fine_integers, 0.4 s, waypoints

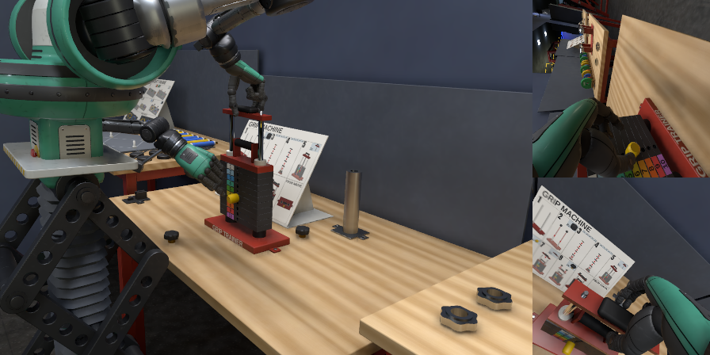R 439 64 350, 0 -1 -100, 100 0 0, 44, tips 15 17 124, 24 76 125, 7 76 125, -10 40 64, -21 39 59. L 344 62 147, 67 2 -74, -1 100 1, 24, tips 15 -20 124, 15 -73 126, 7 -44 74, -10 -40 66, -21 -39 59. Base. Camera -227 -940 483, 57 78 -25, 81 -59 2
43885,6440,34985,22174,22147,-138,4432,1513,1694,12413,2358,7610,12512,660,7641,12481,-1011,3997,6392,-2127,3867,5906,34445,6180,14655,-134,24092,167,2412,1455,-1956,12418,1521,-7349,12560,654,-4387,7390,-994,-4034,6606,-2101,-3904,5940,0,0,0

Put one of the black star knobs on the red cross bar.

43860,6437,39390,22167,22141,-256,4418,1539,1711,12418,2349,7651,12507,667,7630,12484,-1011,3997,6592,-2092,3873,5932,34437,6178,14688,-134,24091,168,2431,1468,-1921,12419,1449,-7364,12555,652,-4369,7355,-1009,-4010,6559,-2066,-3906,5958,-1,6,0
